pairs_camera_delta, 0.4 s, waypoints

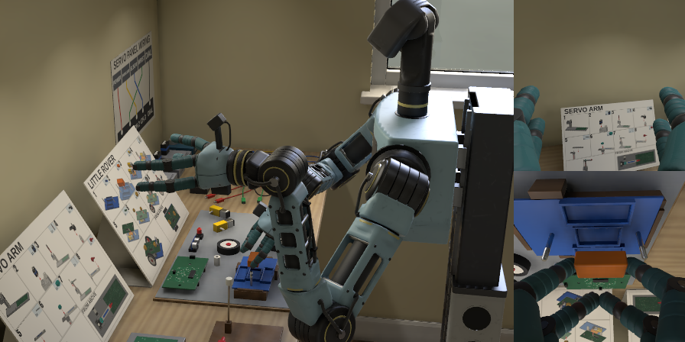R -15 192 1893, -54 75 39, -16 37 -92, 42, tips 19 -27 131, 19 31 131, -19 6 125, -19 -7 125. L -162 -16 1368, -93 -7 37, 37 -37 85, 112, tips 19 66 131, 19 -66 131, -19 -66 131, -19 66 131. Base. Camera 980, 0 -93 -37

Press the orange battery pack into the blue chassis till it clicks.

R: position x=+2 y=+26 z=+13 rotation rx=+0.0 ry=-0.4 rz=-0.2 grip=-15 thumb thumb_x=+0 thumb_y=+18 thumb_z=-5 index index_x=+0 index_y=-30 index_z=-10 middle middle_x=+0 middle_y=-3 middle_z=-2 ring ring_x=+0 ring_y=+3 ring_z=-2 | L: position x=+0 y=+0 z=+0 rotation rx=+0.0 ry=+0.0 rz=+0.1 | base forward=+0 left=+0 turn_left=+0.0
